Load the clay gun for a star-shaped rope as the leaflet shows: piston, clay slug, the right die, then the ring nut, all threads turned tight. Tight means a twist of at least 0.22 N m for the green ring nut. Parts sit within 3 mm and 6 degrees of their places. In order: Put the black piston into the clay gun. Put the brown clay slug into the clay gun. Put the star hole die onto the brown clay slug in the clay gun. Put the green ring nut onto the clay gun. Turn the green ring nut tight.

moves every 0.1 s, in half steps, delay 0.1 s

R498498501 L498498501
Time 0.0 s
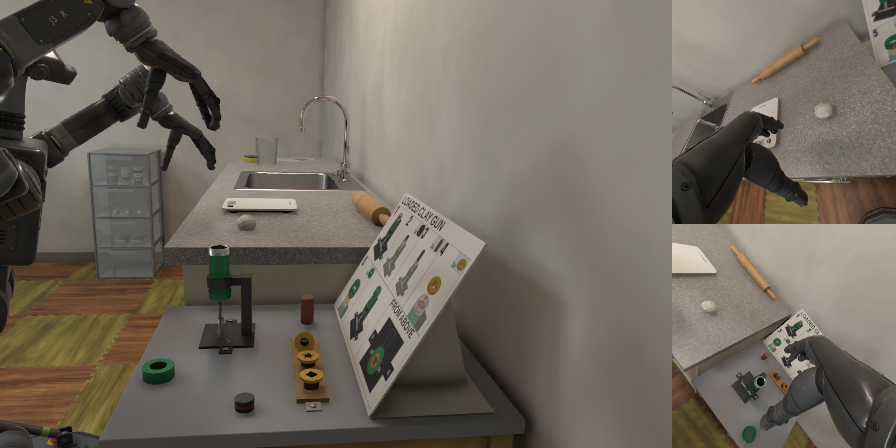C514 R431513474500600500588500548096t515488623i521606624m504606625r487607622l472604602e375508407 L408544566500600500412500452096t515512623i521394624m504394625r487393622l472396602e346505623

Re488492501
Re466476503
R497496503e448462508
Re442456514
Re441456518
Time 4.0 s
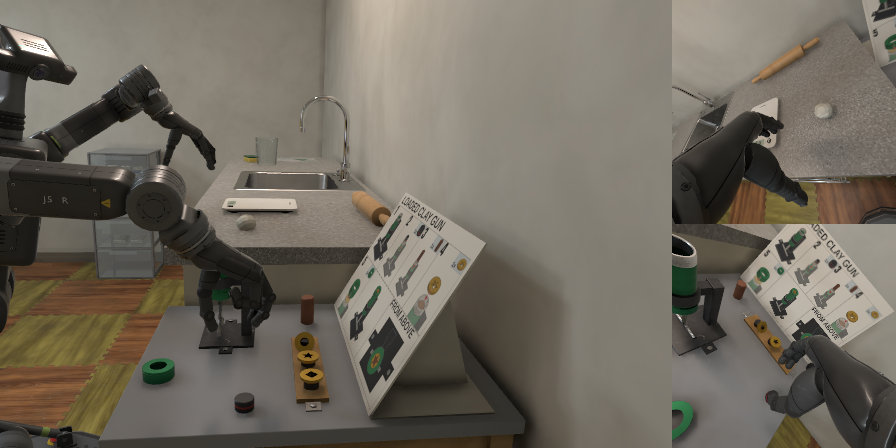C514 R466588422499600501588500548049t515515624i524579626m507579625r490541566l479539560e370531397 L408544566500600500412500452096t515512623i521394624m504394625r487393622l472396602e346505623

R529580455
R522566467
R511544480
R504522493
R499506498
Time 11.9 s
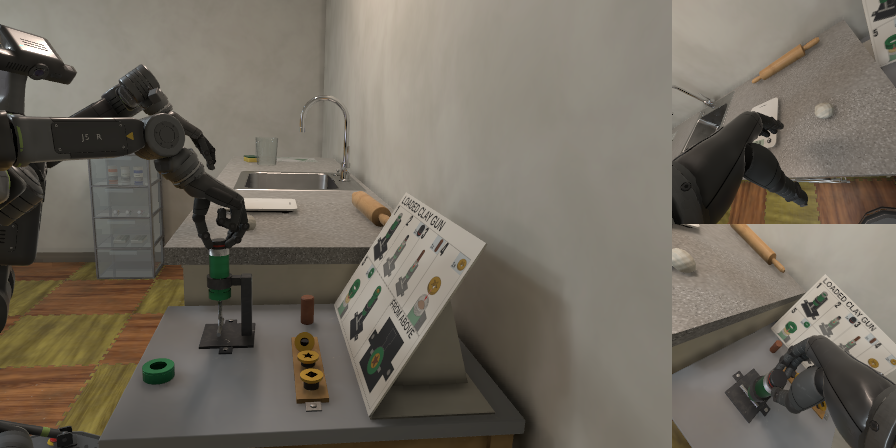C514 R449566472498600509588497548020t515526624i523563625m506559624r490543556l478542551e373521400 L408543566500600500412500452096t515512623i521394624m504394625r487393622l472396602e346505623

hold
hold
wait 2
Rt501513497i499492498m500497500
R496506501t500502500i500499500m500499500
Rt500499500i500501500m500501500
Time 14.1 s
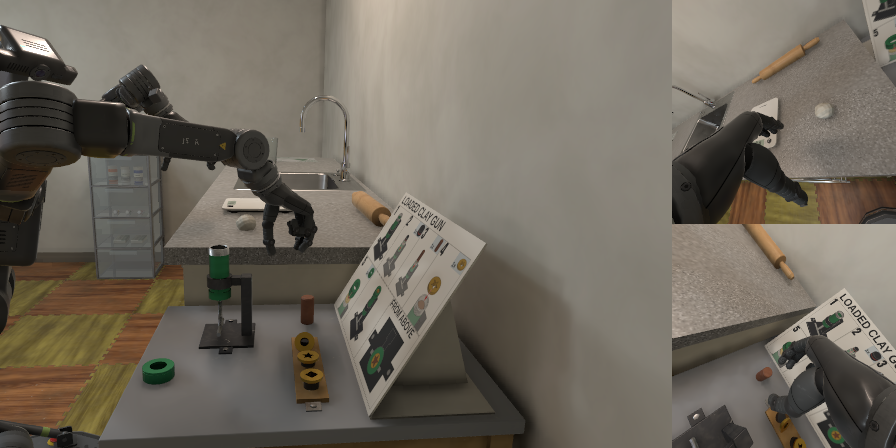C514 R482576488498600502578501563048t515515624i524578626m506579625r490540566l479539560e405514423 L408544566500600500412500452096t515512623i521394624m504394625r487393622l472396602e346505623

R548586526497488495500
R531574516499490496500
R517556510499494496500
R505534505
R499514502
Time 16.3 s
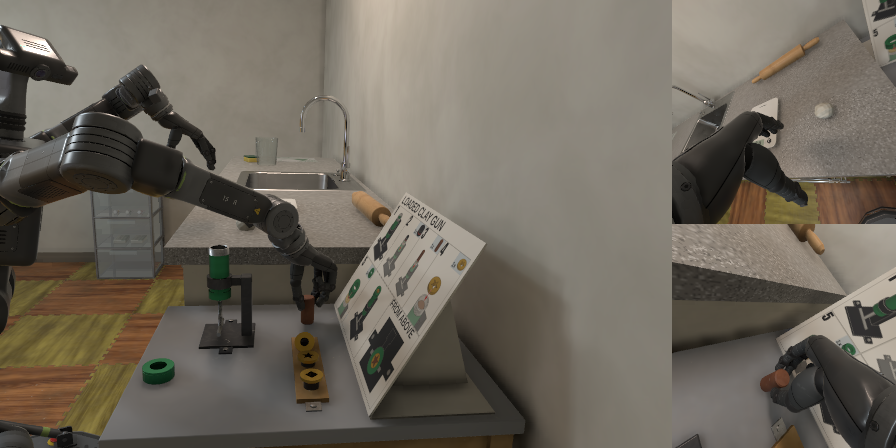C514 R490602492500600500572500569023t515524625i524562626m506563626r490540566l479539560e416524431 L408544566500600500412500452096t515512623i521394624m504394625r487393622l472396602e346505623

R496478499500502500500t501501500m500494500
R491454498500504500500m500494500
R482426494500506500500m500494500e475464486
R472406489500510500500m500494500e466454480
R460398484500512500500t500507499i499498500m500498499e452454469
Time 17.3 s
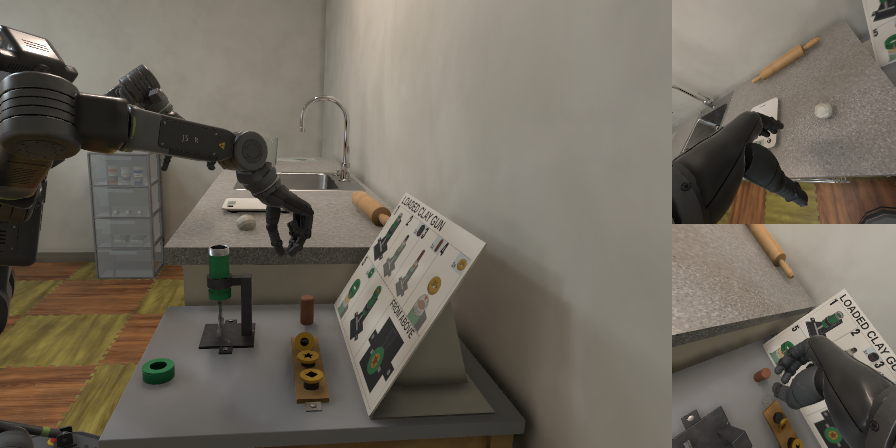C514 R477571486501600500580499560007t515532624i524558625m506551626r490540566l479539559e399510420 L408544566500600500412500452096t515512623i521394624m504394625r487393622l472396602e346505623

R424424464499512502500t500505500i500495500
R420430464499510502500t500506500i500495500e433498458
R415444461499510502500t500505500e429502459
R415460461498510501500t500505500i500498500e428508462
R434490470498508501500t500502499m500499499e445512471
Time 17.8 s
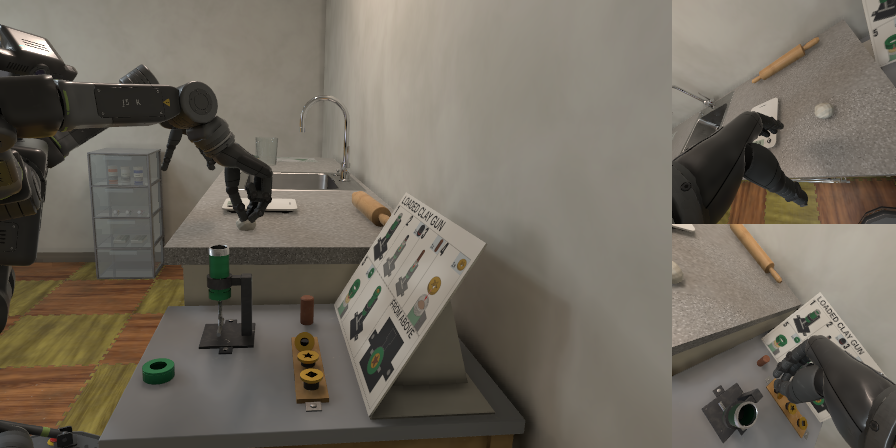C514 R459553477501600501586499551000t515539624i524551626m506551626r490540566l478539560e382510408 L408543566500600500412500452096t515512623i521394624m504394625r487393622l472396602e346505623

R460514482t500506498i499496499m500496498r500500498l501500499
R481518493499502502500t501510496i498494498m500495497r500500497l501500497
R494510500r500500497
Rt500503499i500498499m500499499r500500497l501500497
Rr500500497l500500498
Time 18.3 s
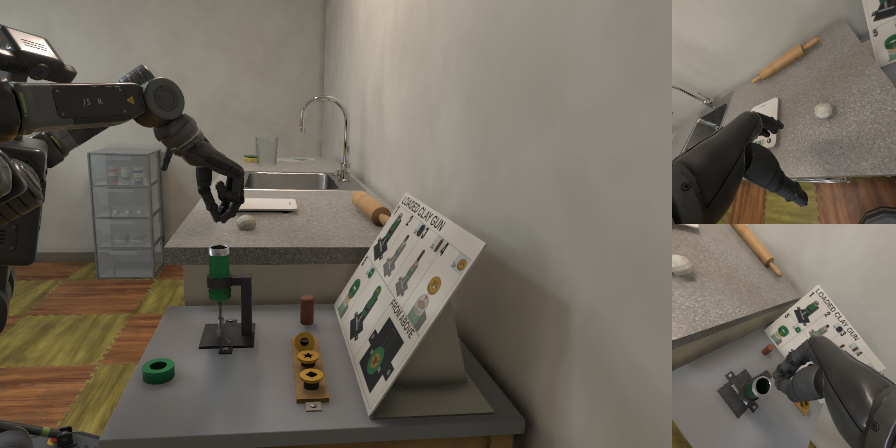C514 R449554472500600500588500548000t515542624i523550625m506549625r490540563l479539557e374512404 L408544566500600500412500452096t515512623i521394624m504394625r487393622l472396602e346505623

Rl500501498
Rr500501498
hold
R498498501
hold
R505502505t500501500i499501500m500501500r500500501
R522508513500498500500t500490501i501511501m500512501r500500502l500500502
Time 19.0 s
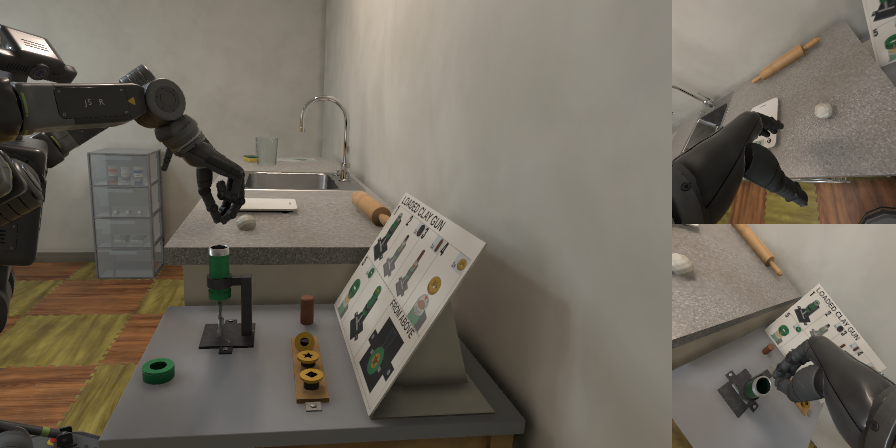C514 R450554472500600500588500548000t515541624i524550625m506550625r490541560l479540555e374512404 L408544566500600500412500452096t515512623i521394624m504394625r487393622l472396602e346505623

R543520522500494500500t500478501i502521501m500523501r500500504l500498503
R565532532500490500500t500475500i500523500m500522500
R577542539500488500500i499519500m500518500l500499503e574504536
R581548540500486500500i498511499r500500502e575494546
R581550540501486498500
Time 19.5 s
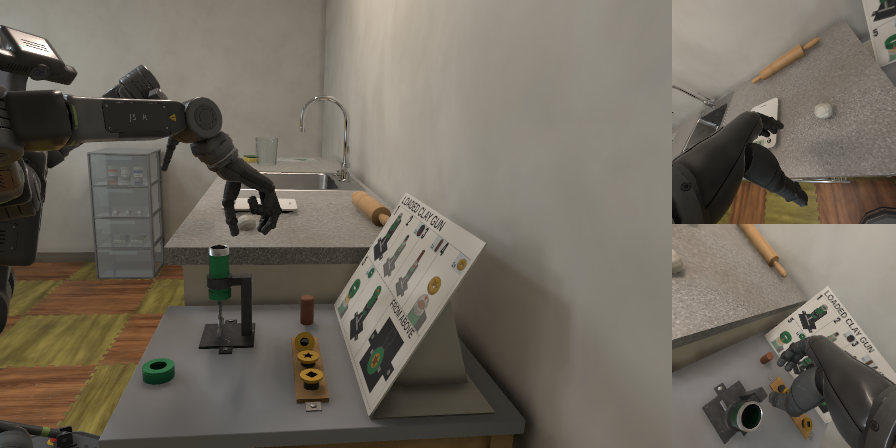C514 R466564480499600499583501555045t515516624i524577626m507577625r490541564l478538559e390513412 L408544566500600500412500452096t515512623i521394624m504394625r487393622l472396602e346505623

R579554539501486498500
R574562536501488498500
R570568535501486498500
R560572531501486498500
R550578526501488498500
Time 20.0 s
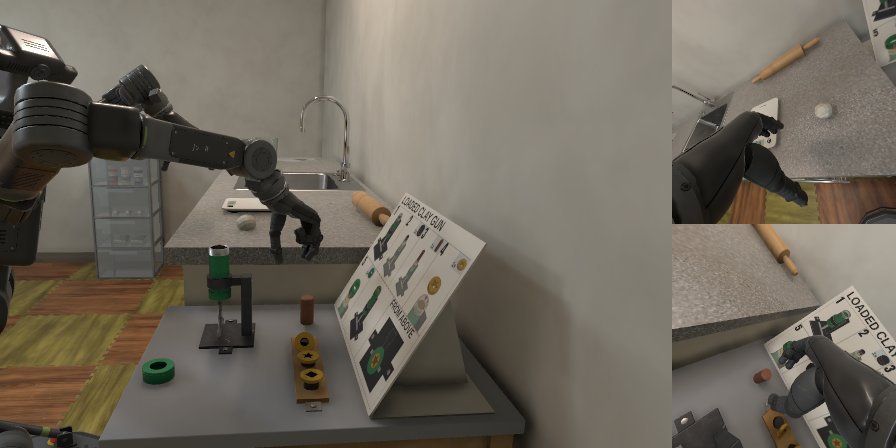C514 R483578488499600499577501564048t515515624i523579625m507578625r490541565l478539559e404514423 L408544566500600500412500452096t515512623i521394624m504394625r487393622l472396602e346505623

R536574519501490498500
R520558511501492498500
R506534507
R501516502
R499506502
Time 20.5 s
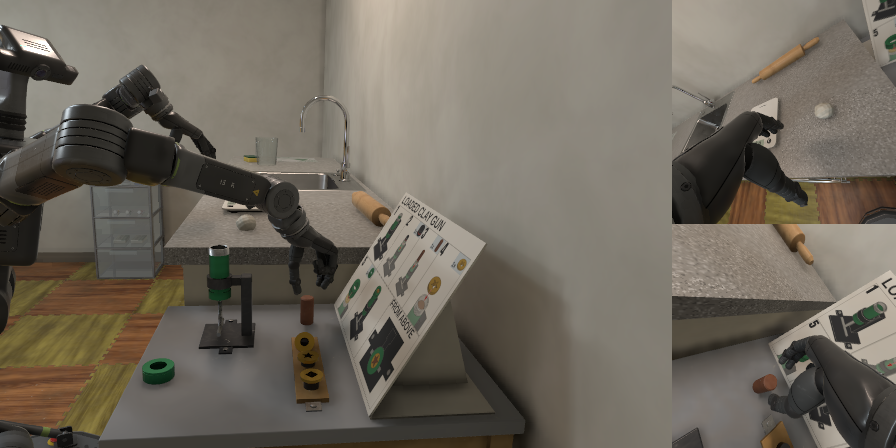C514 R490594491500600500573500569048t515515624i523579625m507578625r490541565l478539559e414521430 L408544566500600500412500452096t515512623i521394624m504394625r487393622l472396602e346505623

hold
hold
hold
hold
R494508502t500504500i500497500m500497500
R492522502t500506500i500495500m500495500
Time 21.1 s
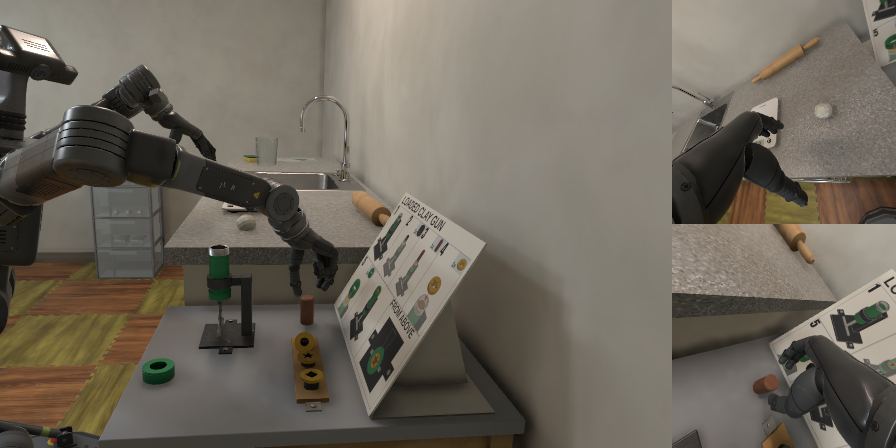C514 R490595491500600500573500569047t515516624i523578625m507578625r490541565l478539559e414521430 L408544566500600500412500452096t515512623i521394624m504394625r487393622l472396602e346505623

R492530502m500495500
R496528501t500504500i500495500m500495500
R496522501t500503500i500495500m500495500
R498512501t500503500m500495500
R496504501t500503500i500495500m500495500
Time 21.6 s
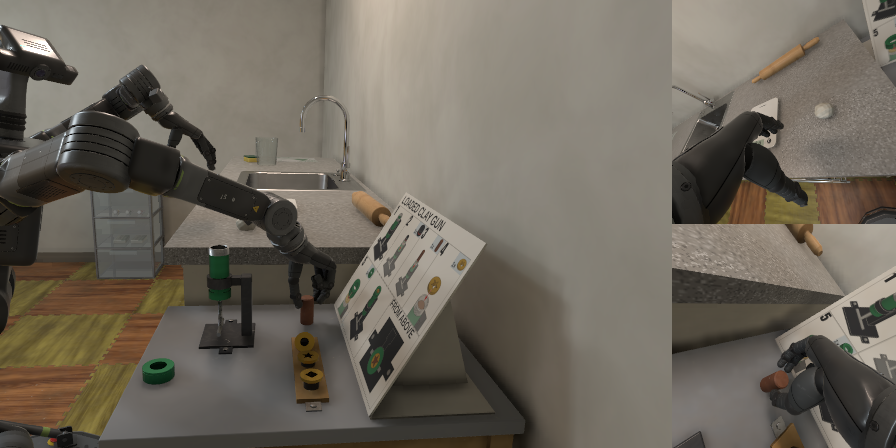C514 R489602491500600500573500569033t515522624i523570625m507570625r490541565l478539559e415523430 L408544566500600500412500452096t515512623i521394624m504394625r487393622l472396602e346505623

Rt500503500i500496500m500495500
Rt500504500i500496500m500495500
R498496501t500504500i500495500m500494500
Rt500504500m500494500
Rt500499500i500495500m500499500
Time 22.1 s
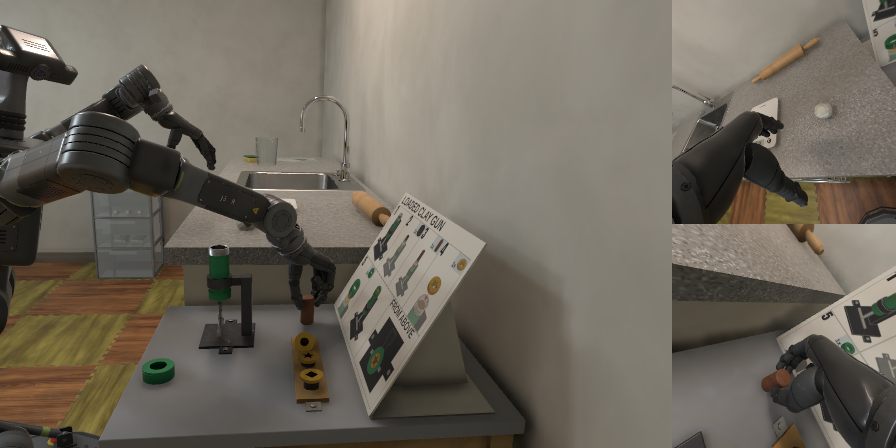C514 R489602491500600500573500569023t515525624i523565625m507563626r490541565l478539559e415523430 L408544566500600500412500452096t515512623i521394624m504394625r487393622l472396602e346505623

Rt500503500i500499500m500498499
Rt500508498i500498499m500497498r500500499l501501499
Rt501514497i500497499m499494498r500500497l501501497
R496486501t501511497m499495498
R496468499500502500500i499496499m499494498r500500497
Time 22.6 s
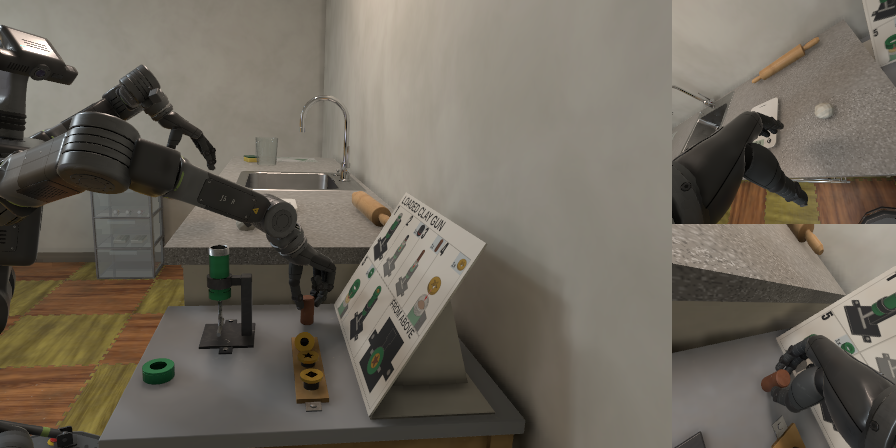C514 R489601491500600500573500569021t516527624i524564625m506562626r490541563l479540557e415523430 L408544566500600500412500452096t515512623i521394624m504394625r487393622l472396602e346505623

R489440497499504498500i499495499r500500497l500500498
R477416492500508500500l500500498e471460483
R465402487500510500500t500510498r500500497l500501498
R456398481498512501500t500511498r500500497l500501498
R448402477498512501500t500512497i499494498m500493497l500501498
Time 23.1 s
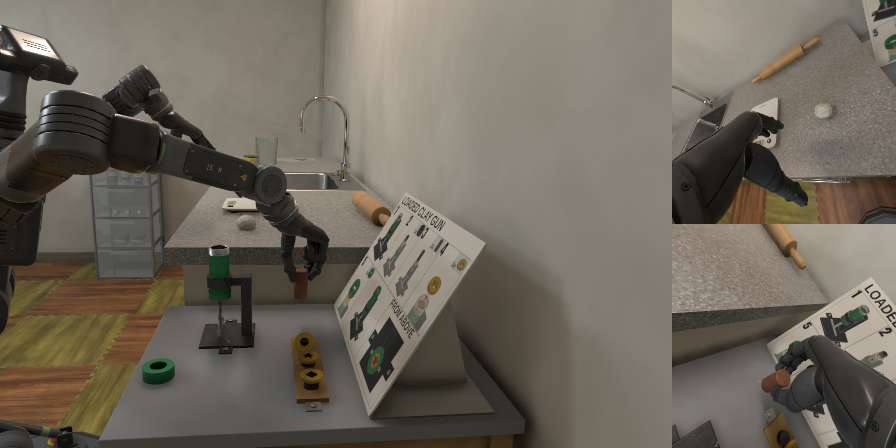C514 R484582489500600500577500563021t516527624i524563626m506562626r490541559l479540554e407514425 L408544566500600500412500452096t515512623i521394624m504394625r487393622l472396602e346505623

R441406474500512500500t500513497r500501497l500501498
R434412472500510500500l500501498
R430416469499510502500e439486458
R425420466499512502500r499501499
R422424465499512502500
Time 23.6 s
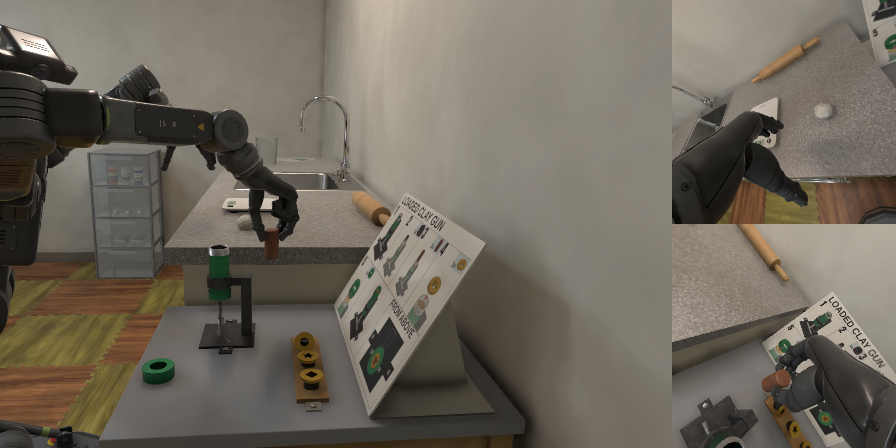C514 R468561481501600500583499555020t515527624i524563625m506562625r490542556l478542551e391510413 L408544566500600500412500452096t515512623i521394624m504394625r487393622l472396602e346505623

R418436464498512501500
R413448461498510501500e429510459
R423474467499508502500e435512466
R446502475499506502500e454512477
R472520489499504502500
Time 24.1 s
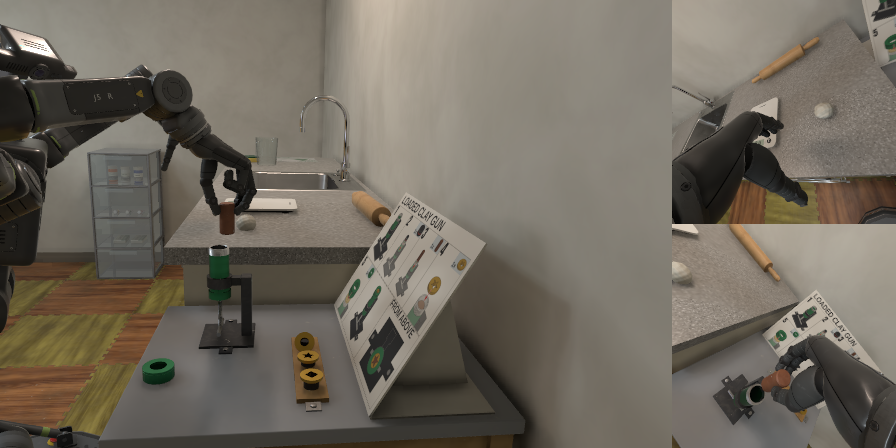C514 R451551473501600500587499549020t515527624i524563625m506562625r490542556l478542551e377513405 L408544566500600500412500452096t515512623i521394624m504394625r487393622l472396602e346505623

R489514497
R496506499
hold
R496498501
hold
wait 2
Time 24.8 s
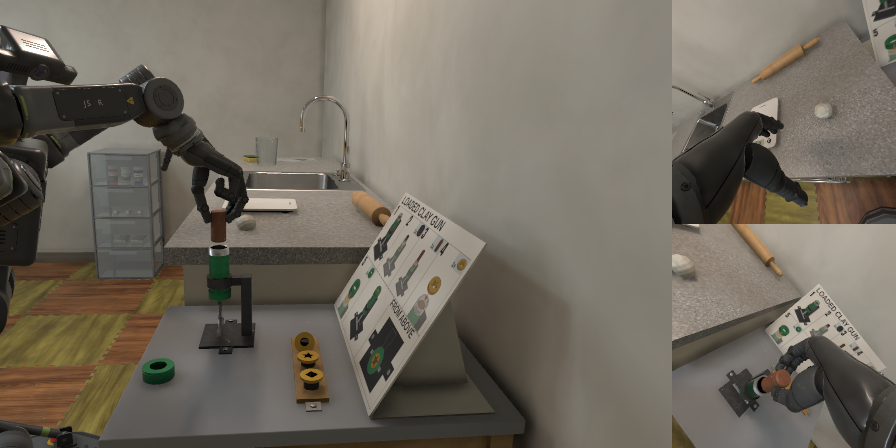C514 R449554472500600500588500548020t515527624i524563625m506562625r490542556l478542551e374514403 L408544566500600500412500452096t515512623i521394624m504394625r487393622l472396602e346505623

R499502502
R497506505
R497510505
R497512503
R496514501
R498514501
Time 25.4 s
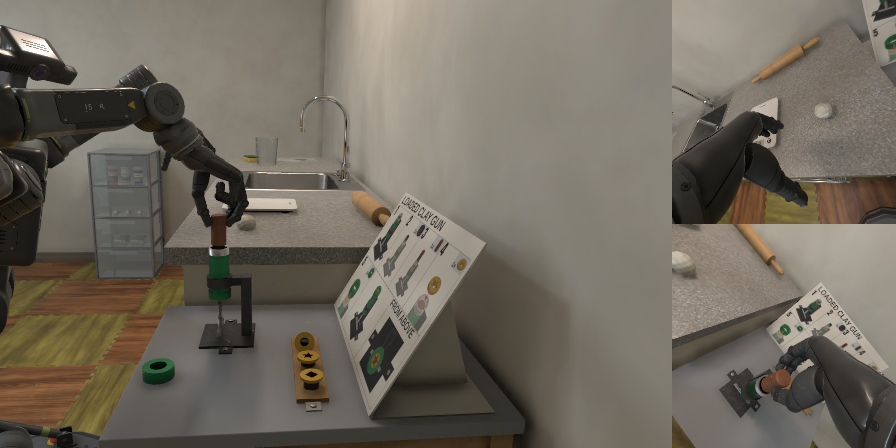C514 R449556472500600500588500548020t515527624i524563625m506562625r490542556l478542551e374515403 L408544566500600500412500452096t515512623i521394624m504394625r487393622l472396602e346505623

R498520501
R498528501
R496532501
R496530501
R499522502
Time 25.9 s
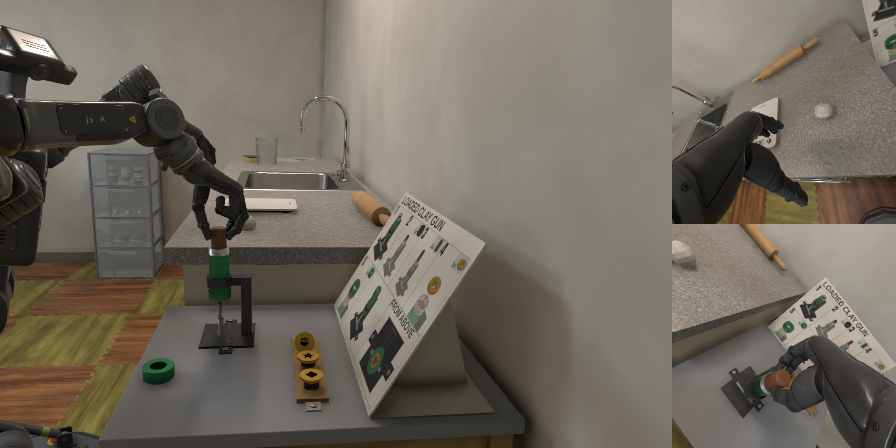C514 R448564472500600500588500548020t515527624i524563625m506562625r490542556l478542551e374516402 L408544566500600500412500452096t515512623i521394624m504394625r487393622l472396602e346505623

R499514502
hold
Ri499494498m501495499r500501499
hold
hold
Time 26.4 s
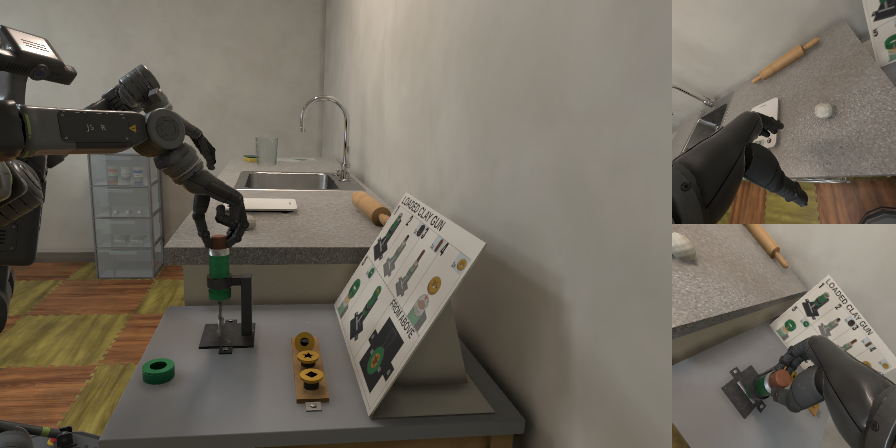C514 R449566472501600500588499548020t515526624i524562625m506561625r490543556l478542551e375517402 L408544566500600500412500452096t515512623i521394624m504394625r487393622l472396602e346505623

R496502501t500507498i499497499m500497499
Rt500501500i500501500m499500500r500499500
Rt500499500m499501500
Rt500499500i500502500m500502500
Rt500499500i500502500m500503500
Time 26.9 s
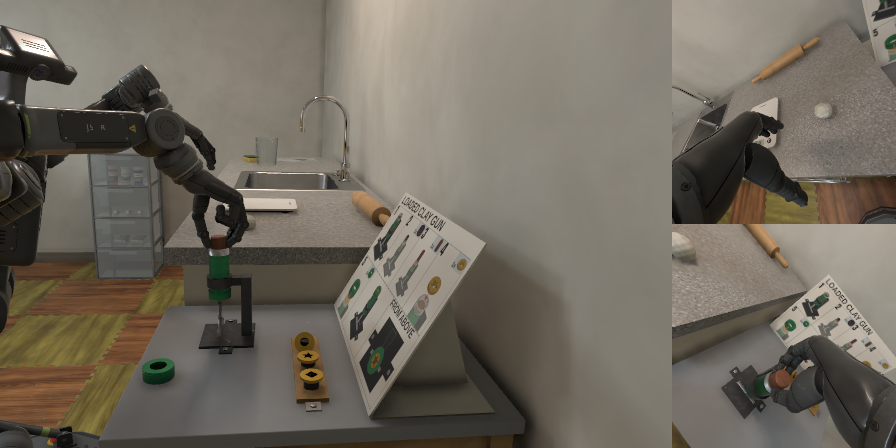C514 R449566472501600500588499548023t515524625i524564625m506562624r490542556l478542551e375517402 L408544566500600500412500452096t515512623i521394624m504394625r487393622l472396602e346505623

R498498501t500498500i500503500m500504501
R503484497500502500500t500492499i500509500m500513501r500499502l501498502
R512470493500506500500t500488500i500514500m500522501r500499506l501497503
R537472476500512500500t500488500i500515500m500519500r500499505l500498505
R561488459500516500500t500493500m500510500l500499504
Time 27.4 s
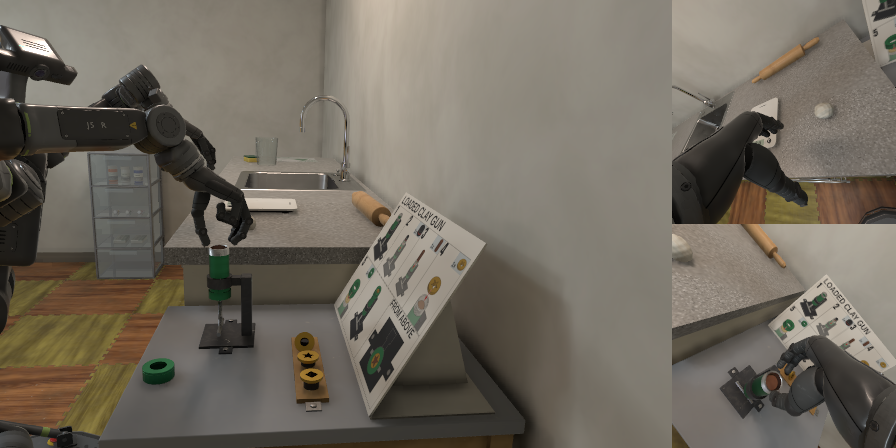C514 R451563471500600500589500545046t515515624i524575625m506578625r490541559l479539554e376516403 L408544566500600500412500452096t515512623i521394624m504394625r487393622l472396602e346505623

R577512448500518500500i500505500m500502500r500501504
R581532445500518500500m500499500l501500502e535518507
R577546448500520500500
R574552451499520498500r500500502l501500502
R571558454499520498500l500500502
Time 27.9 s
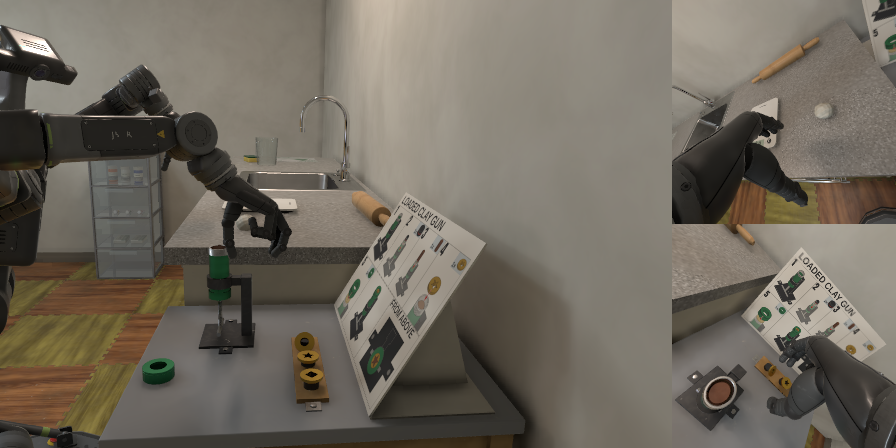C514 R470569458499600500595501531057t515511624i524582625m506583625r490542564l479539558e384522404 L408544566500600500412500452096t515512623i521394624m504394625r487393622l472396602e346505623

R568564453499520498500r500499501
R565568458499518498500r500499501
R562572461499518498500e538546510
R554576463499518498500
R546574469499518498500
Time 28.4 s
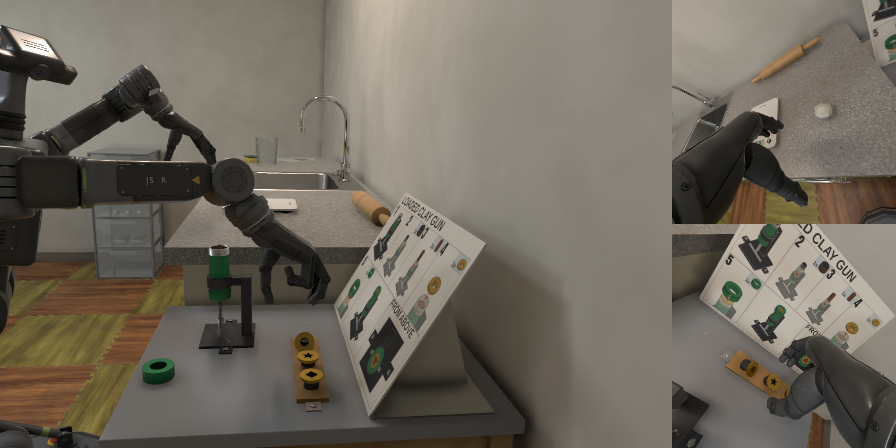C514 R487587447499600500599501515057t515510624i524582625m506583625r490540566l479539559e394533407 L408544566500600500412500452096t515512623i521394624m504394625r487393622l472396602e346505623

R530564482499514498500
R516546491499508498500
R506524498
R500510500
R498500501499500498500
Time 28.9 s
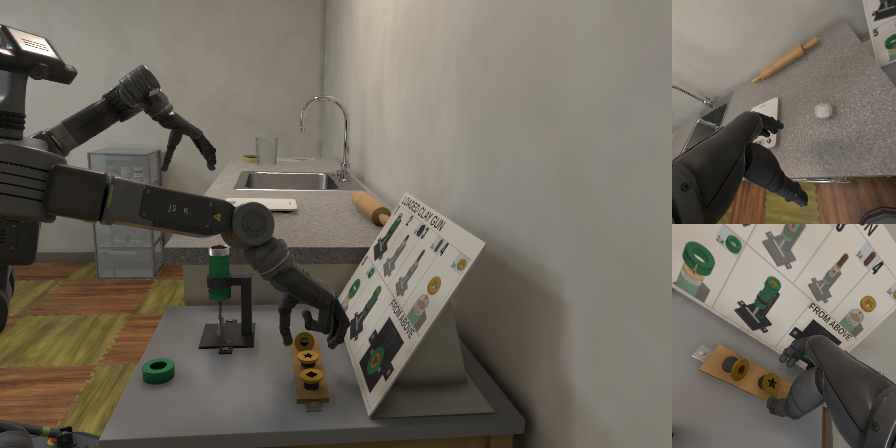C514 R493600443499600500600501507057t515510624i524582625m506583625r490540566l479539559e399532410 L408544566500600500412500452096t515512623i521394624m504394625r487393622l472396602e346505623

hold
hold
R494506500t500503500i500497500m500497500
R492516500t500506500i500495500m500495500
R492522500i500495500
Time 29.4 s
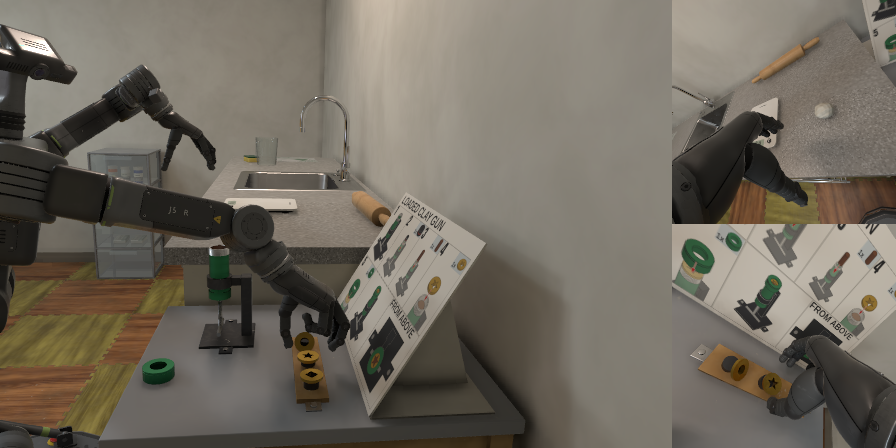C514 R493601443500600500600500506055t515512624i524581625m506582625r490540566l479539559e399532410 L408544566500600500412500452096t515512623i521394624m504394625r487393622l472396602e346505623

R496522499t500505500i500495500m500495500
R496516499t500504500i500495500m500495500
R498508501t500504500i500495500m500495500
Ri500495500m500495500
Rt500504500i500495500m500495500
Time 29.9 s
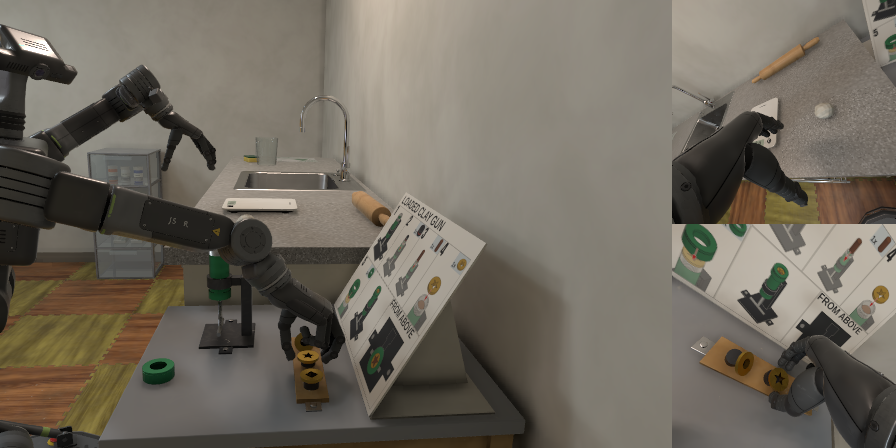C514 R492606442500600500600500507040t515519624i524573625m506574625r490540566l479539559e399533410 L408544566500600500412500452096t515512623i521394624m504394625r487393622l472396602e346505623

Rt500504500i500495500m500495500
Rt500504500i500495500m500495500
Rt500499500i500498500m500495500
Ri500501500m500495500
Rt500504499i500498499m500500499
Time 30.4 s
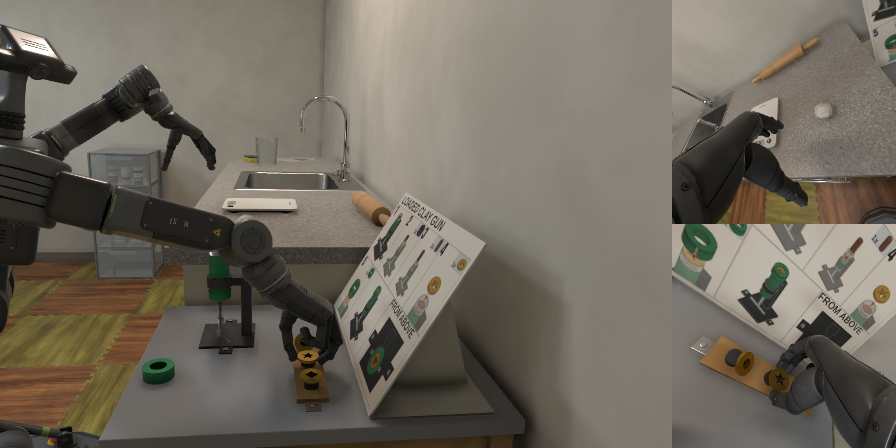C514 R492606443500600500600500507032t515521624i524568626m506568625r490540566l479539559e399533410 L408544566500600500412500452096t515512623i521394624m504394625r487393622l472396602e346505623

Rt500509498i500497499m500500499r500500497l500501498
Rt500507499m500501499l501500497
Ri499498500r500500497
Rt501504500m500498500r500500497l501500498
R494486502500498500500t501505500i499497500l500501498
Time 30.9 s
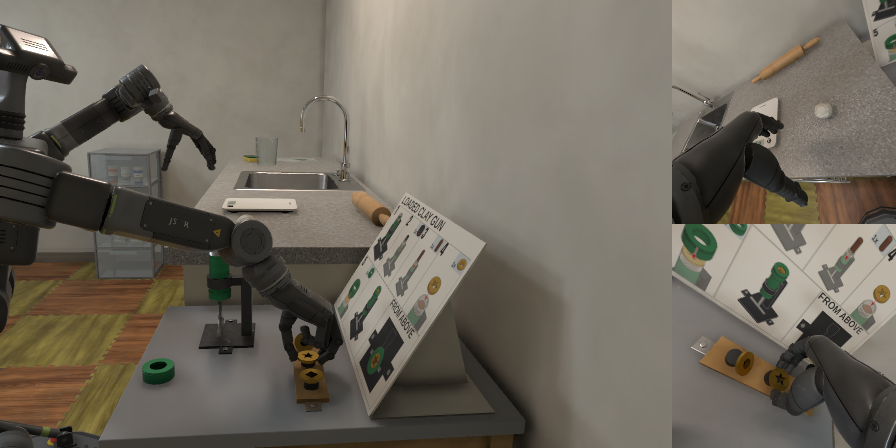C514 R492606443500600500600500507031t515522624i524569625m506569625r490540563l479539557e399533410 L408544566500600500412500452096t515512623i521394624m504394625r487393622l472396602e346505623

R493470504500492500500r500501498
R486446508499482498500r500501498l500501498
R473428516500470500500e469566471
R462418527500462500500i500496499m500498499e472616474
R453422531500460500500t500507499i500495499m500496499r499501499e485616490
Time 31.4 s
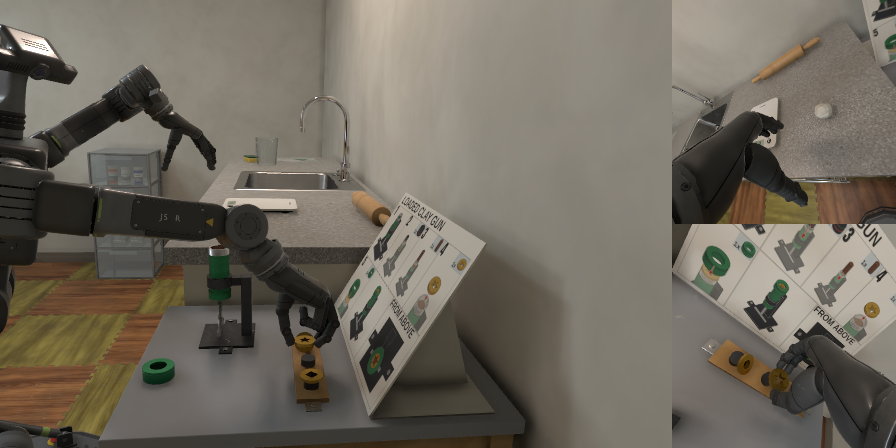C514 R489595445500600500598500521031t515522625i524569626m506568625r490541560l479540554e394546405 L408544566500600500412500452096t515512623i521394624m504394625r487393622l472396602e346505623

R447424533500460500500t500508499i500494499r499501498l500500499e494576500
R443426534498460501500e496534501
R440430537499460502500i499495499l500501499
R436430540499458502500t501509498
R434434540501458502500
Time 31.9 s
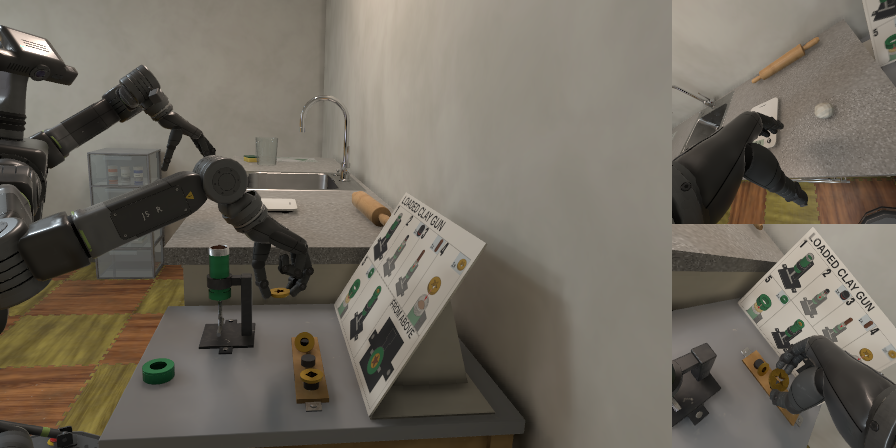C514 R478579453501600500586499550030t515522625i524568626m506567625r490542558l478541553e393557405 L408544566500600500412500452096t515512623i521394624m504394625r487393622l472396602e346505623

R433438543500460500500
R433444545500460500500
R431448545500460500500
R428456548501460502500
R424466549501460502500
